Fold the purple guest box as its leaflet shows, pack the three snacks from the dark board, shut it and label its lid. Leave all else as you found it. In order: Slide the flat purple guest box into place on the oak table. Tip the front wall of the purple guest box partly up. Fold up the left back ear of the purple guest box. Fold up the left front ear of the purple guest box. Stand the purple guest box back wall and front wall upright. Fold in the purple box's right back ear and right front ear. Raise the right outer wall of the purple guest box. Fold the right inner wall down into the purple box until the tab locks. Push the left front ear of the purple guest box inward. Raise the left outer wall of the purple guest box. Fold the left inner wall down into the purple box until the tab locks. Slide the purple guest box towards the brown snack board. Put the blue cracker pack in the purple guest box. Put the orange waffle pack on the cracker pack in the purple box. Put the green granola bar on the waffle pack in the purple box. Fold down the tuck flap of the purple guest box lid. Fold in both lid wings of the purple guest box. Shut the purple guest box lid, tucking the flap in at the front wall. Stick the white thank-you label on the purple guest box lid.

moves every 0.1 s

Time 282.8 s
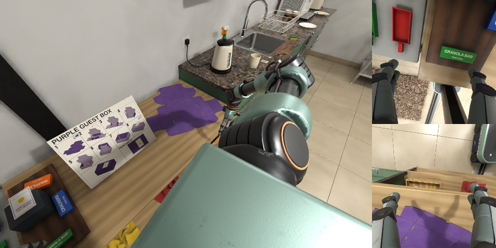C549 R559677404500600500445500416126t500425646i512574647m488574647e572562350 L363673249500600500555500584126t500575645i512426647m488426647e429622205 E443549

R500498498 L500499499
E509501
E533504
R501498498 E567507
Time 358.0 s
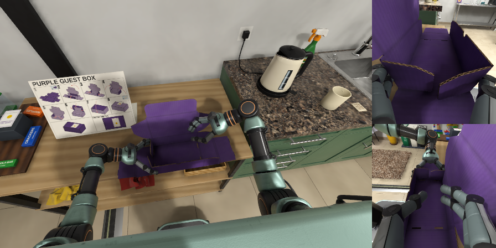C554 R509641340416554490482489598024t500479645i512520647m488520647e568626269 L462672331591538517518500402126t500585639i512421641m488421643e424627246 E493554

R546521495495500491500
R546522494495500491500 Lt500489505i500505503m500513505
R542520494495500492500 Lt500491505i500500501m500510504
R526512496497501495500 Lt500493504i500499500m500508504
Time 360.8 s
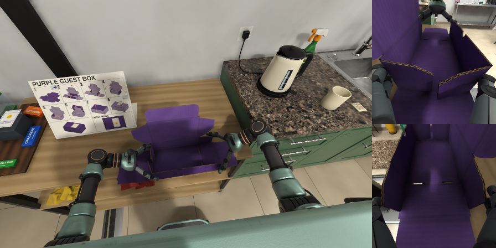C554 R530672335422562487484500599126t500403630i512596633m488595633e579625264 L463672325591538516517500401126t500583640i512420641m488420643e424629240 E493554

hold
hold
R500499498 Lt500485507i500513505
R501498497
hold
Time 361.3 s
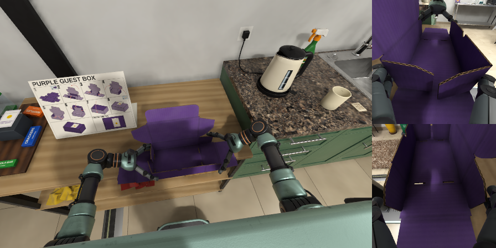C554 R530672335422562487484500599126t500403630i512596633m488595633e579625263 L463672325591538516517501401126t500584640i512421642m488420643e424629240 E493554

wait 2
Rt500509507i500492505m500491506
R499499500t500513510i500488508m500488509
Rt500513510m500488508
R499499500t500513508i500490506m500488507
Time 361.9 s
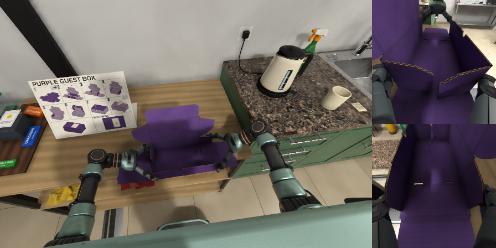C554 R530672335422562487484500599126t500413639i512587639m488586640e579625263 L463672325591538516517501401126t500584640i512421642m488420643e424629240 E493554

R498499499t500498498i500496502m500486507
Ri500500499m500488505 Lt500485506m500514505
R498500499t500497498i500501500m500502499
Rt500508504i500496502m500501499
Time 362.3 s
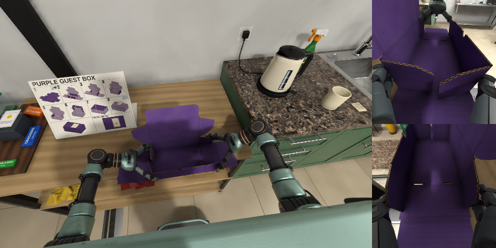C554 R530672335422562487484500599126t500413638i512584640m488575645e579625263 L463672325591538516517501401126t500584640i512421642m488420643e424629240 E493554

R498499499m500501500
R497499499t500507504
R497499499m500498501
R497499499t500501501m500498501
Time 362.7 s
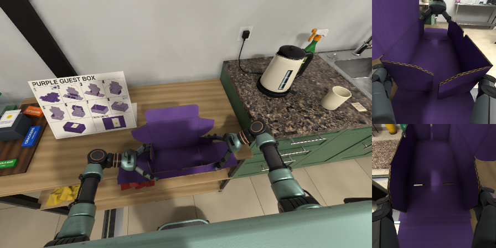C554 R529672335422562487484500599126t500421642i512580643m488577645e578626263 L463672325591538516517501402126t500584639i512421642m488420643e424629240 E493554

R496499498i500498501m500497501
R496499498t500501501
R496499499t500504503i500495503m500495503
R496500499t500505503m500495503 Lt500485507i500513505m500512505
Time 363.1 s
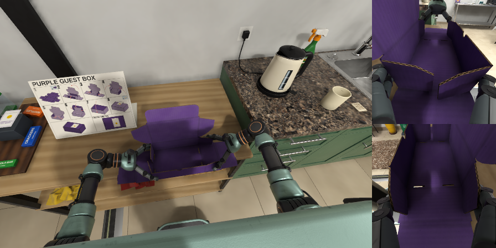C554 R527672334422562487484500599126t500421643i512578644m488575645e577626263 L463672325591538516517501402126t500584639i512421642m488420643e424629240 E493554

R496500498i500496503m500495503
R496500498t500506503i500494503m500493502
hold
R499499499t500504502i500494502
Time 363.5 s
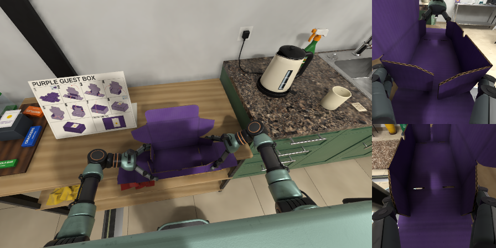C554 R526672334422562488484500599126t500427646i512573647m488569648e577626263 L463672325591538516517501401126t500584640i512421642m488420643e424629240 E493554

Rt500504501i500494502m500496500
Rt500505501i500494502m500495501
Rt500506501i500493502m500495501
Rt500507502i500492503m500494502
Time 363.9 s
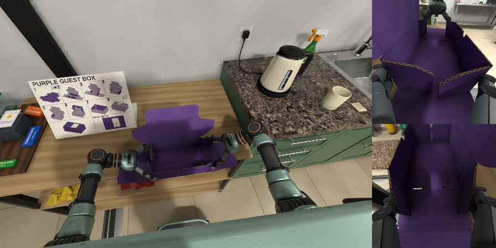C554 R526672334422562487484500599124t500428646i512571647m488567648e577626263 L463672325591538516517501401126t500584640i512421642m488420643e424629240 E493554

Rt500507502i500491503m500494501
Rt500508502i500490503m500494501
Rt500508502i500490503m500495501
Rt500508501i500489502m500496500
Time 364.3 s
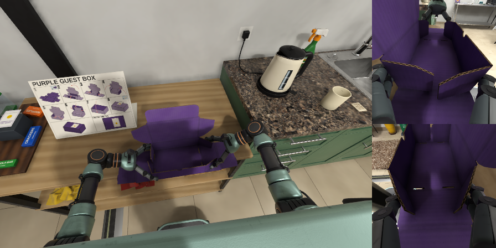C554 R526672334422562488484500599115t500433648i512567649m488561649e577626263 L463672325591538516517501401126t500584640i512421642m488420643e424629240 E493554

Rt500507501m500496500
Rt500507501i500490502m500496500
Rt500506500i500490501
Rt500502499i500494500m500502499
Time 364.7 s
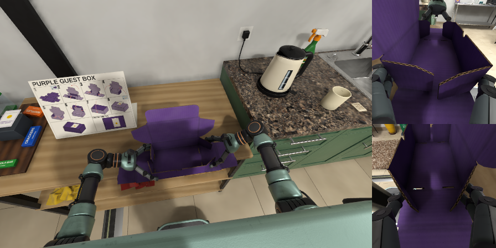C554 R526672334422562488484500599107t500437648i512565649m488557649e577626263 L463672325591538516517501401126t500584640i512421642m488420643e424629240 E493554

Rt500500499i500496500
Rt500501500i500495500m500502499
Rt500503500m500500499
Rm500499499
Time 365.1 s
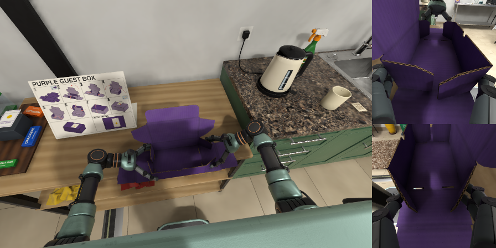C554 R526672334422562487484500599109t500436646i512565647m488558648e577626263 L463672325591538516517501401126t500584639i512421642m488420643e424629240 E493554

Rt500504500i500493501m500499499
Rt500504500m500499500
Rt500505500m500499500
Ri500492501
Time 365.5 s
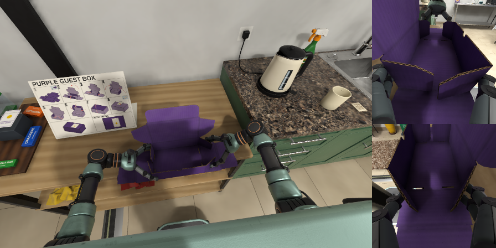C554 R526672334422562487484500599106t500437646i512564647m488557648e577626263 L463672325591538516517501401126t500584639i512421642m488420643e424629240 E493554

Rm500498500
hold
Rt500504501
Ri500492501m500499500
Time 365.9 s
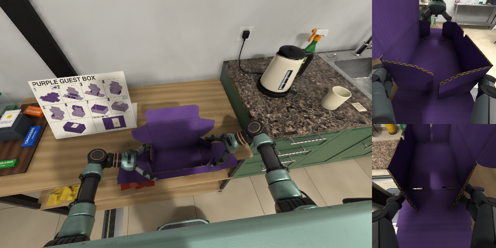C554 R526672334422562487484500599104t500438646i512563647m488556648e577626263 L463672325591538516517501401126t500584639i512421642m488420643e424629240 E493554

Rt500505501m500499500
hold
Rm500499500
hold
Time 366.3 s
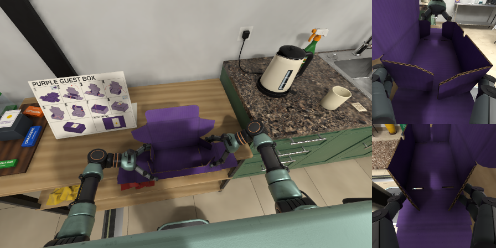C554 R526672334422562487484500599103t500439646i512562647m488555647e577626263 L463672325591538516517501401126t500584639i512421642m488420643e424629240 E493554

Rm500498500
Rt500505500i500492501
hold
hold
Rt500504500i500492501m500499500
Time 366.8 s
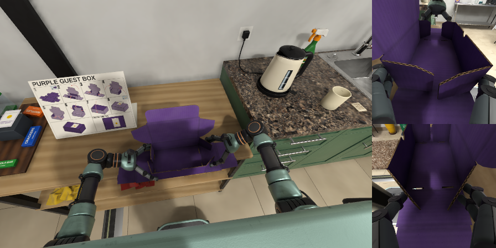C554 R526672334422562487484500599100t500441646i512561647m488554647e577626263 L463672325591538516517501401126t500584639i512421642m488420643e424629240 E493554

hold
Ri500492501m500499500
Rt500504501i500492501m500498500
hold
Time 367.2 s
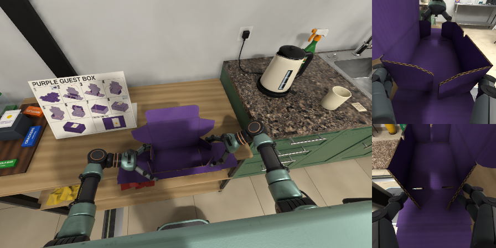C554 R526672334422562487484500599098t500441646i512560647m488553647e577626263 L463672325591538516517501401126t500584639i512421642m488420643e424629240 E493554

Ri500492501
Rt500504500i500491501
Rm500499500
R503499500t500504500
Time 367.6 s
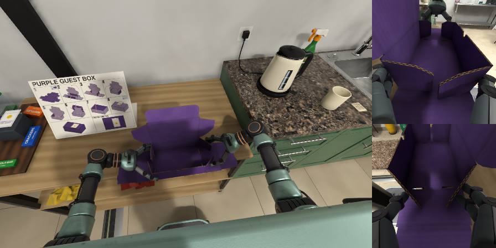C554 R526672334422562487484500599096t500443646i512559647m488552647e577626263 L463672325591538516517501401126t500584639i512421642m488420643e424629240 E493554

R507499500t500504500m500499500
R508499500t500504500i500493500m500498500
R507500500t500504500i500494500
Rt500504500m500498500
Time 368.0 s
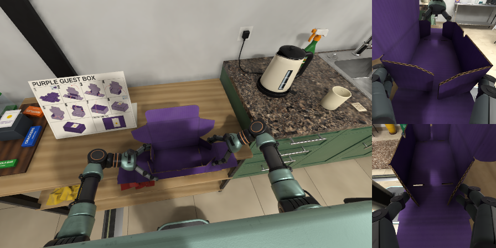C554 R529672335422562487484500599090t500445646i512555647m488550647e579625263 L463672325591538516517501401126t500584639i512421642m488420643e424629240 E493554

R500499500t500504500i500495500m500498500
R497499499500500500500t500504500m500497500
R496499499t500505500i500495500
R495499498i500495500m500497499
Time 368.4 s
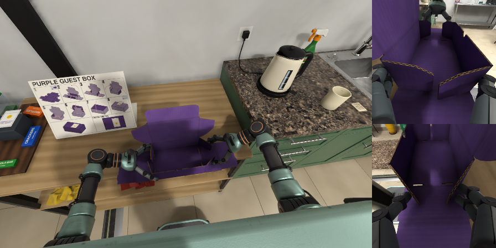C554 R529672335422562487484500599084t500449645i512552647m488548647e578626263 L463672325591538516517501401126t500584639i512421642m488420643e424629240 E493554

R494499498t500504500i500495500m500497499
R495499499t500504500i500494500m500497500
Rt500504500i500495500m500497500
Rt500505500i500495500m500497500
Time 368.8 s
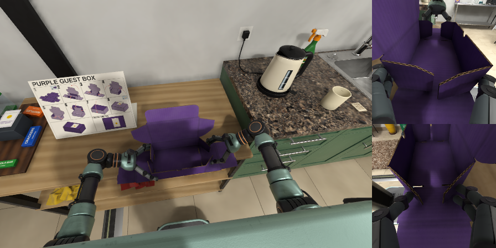C554 R528672335422562487484500599076t500452645i512548647m488544647e577626263 L463672325591538516517501401126t500584639i512421642m488420643e423629240 E493554

Ri500495500m500497500
Rt500505500i500494500m500497500
Ri500494500m500497500
Rt500505500i500493500m500496500
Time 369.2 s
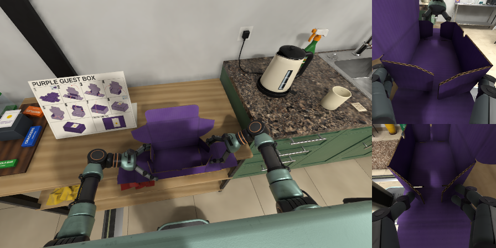C554 R527672335422562487484500599071t500455645i512546647m488541647e577626263 L463672325591538516517501401126t500584639i512421642m488420643e424629240 E493554

Rt500506500i500493500
Ri500493500m500497500
Rt500506500i500492500m500497500
Ri500492500m500496500
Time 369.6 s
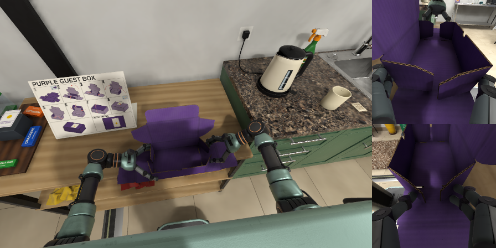C554 R527672335422562487484500599065t500459646i512544647m488538647e577626263 L463672325591538516517501401126t500584639i512421642m488420643e424629240 E493554

Rt500505499
hold
hold
Rt500505500i500493499m500496499
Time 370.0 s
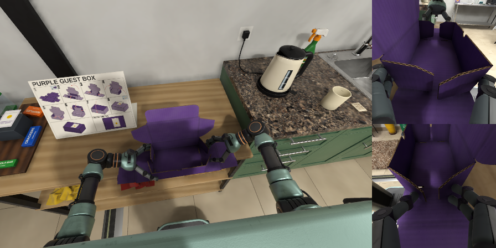C554 R527672335422562487484500599058t500462645i512541647m488535647e577626263 L463672325591538516517501401126t500584639i512421642m488420643e424629240 E493554

R495499498500502500500t500505500
R485499496500507500500t500505500
R479499494500509500500t500505500i500493500m500497500
R479499495500507501500t500505500i500494500m500495500
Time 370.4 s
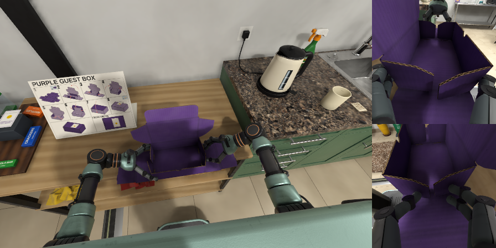C554 R523672334422562494492500600048t500468645i512534646m488531646e575627258 L463672324591538516517501401126t500584639i512421642m488420643e423628240 E493554

R483498497500505501500t500506500i500493500m500494500 L502498500
R489496498t500507499i500492499m500494499 L504496500499500499500
R493494499t500508499i500491499m500494499 L507495500
R494493499t500508499i500490499m500494499 L508494500
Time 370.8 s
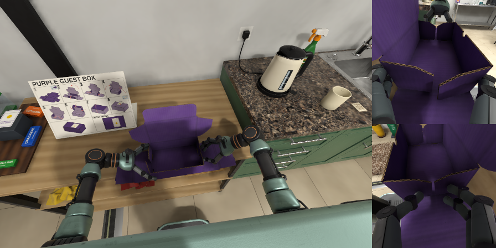C554 R520671333422562496496501600037t500473644i512531646m488524645e574628256 L462671324591538516517499402126t500584639i512420641m488420643e422628239 E493554

R494494499t500508499i500490499m500494500 L507494500
R494495499t500507499i500489499m500494500 L507494500
R496496499501499501500t500507498i500489498m500495499
R501496500501497501500t500507499i500490499
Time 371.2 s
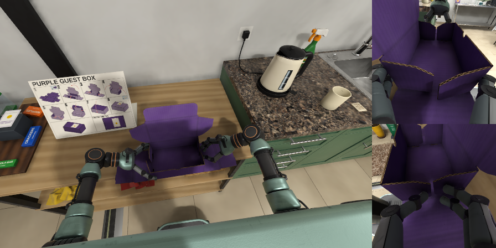C554 R520670333422562497496500600021t500482642i512523645m488518645e574628256 L462670324591538516517499402126t500584639i512421641m488420643e423628239 E493554

R510495502500494501500t500502500i500494500m500500499
R521492503500491500500t500497502i500499501m500503501
R523492503500492500500t500487503i500508502m500510502 L501498500
R514495502500495500500 Lt500489505i500505502m500507503
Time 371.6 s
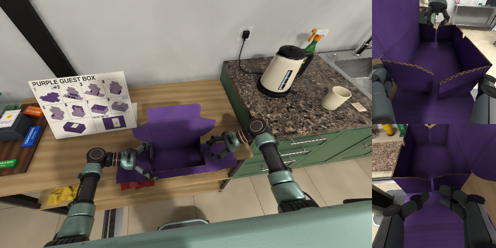C554 R527667334422561489486500599022t500481644i512520646m488520645e579626262 L463670325591537515517499401126t500584639i512421642m488420643e423629239 E493554

Rt500492502 Lt500492504i500499500m500506502
Rm500503501 Lt500490505i500501501m500509504
Lt500484508i500508504m500514506
Lt500483507i500512505m500515506
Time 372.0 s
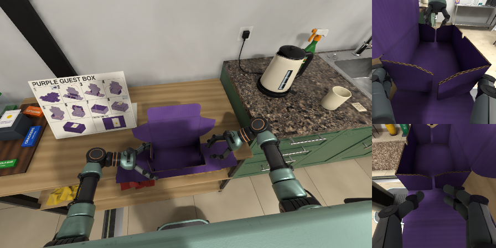C554 R528667335422561487484500599036t500473646i512525646m488526646e579625263 L463669325591537515517499401126t500583640i512418641m488418642e423629239 E493554

L500499498i500513505m500516506
L500498497501500500500
hold
hold
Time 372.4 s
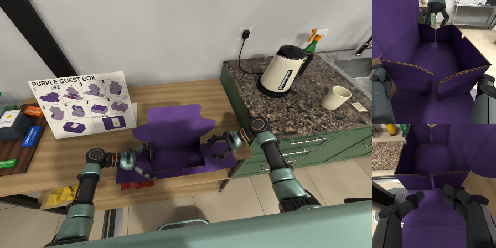C554 R528667334422561487484500599036t500473646i512526647m488527647e579625263 L463669324591537516517500401126t500583640i512420641m488419643e423629238 E493554

hold
Lt500485507i500513505
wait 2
L501498498
Lt500485506m500514505
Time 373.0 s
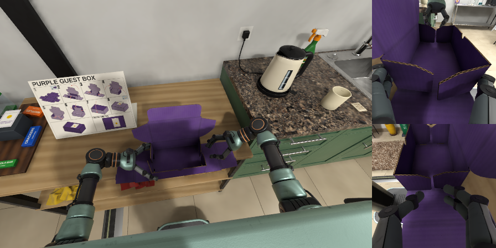C554 R528667334422561487484500599036t500473646i512526647m488527647e579625263 L463669324591537516517500401126t500584640i512421642m488420643e423629238 E493554

hold
hold
R501499498502499500500t500499500i500501500
R506500490509495500500t500491500i500510500m500509500
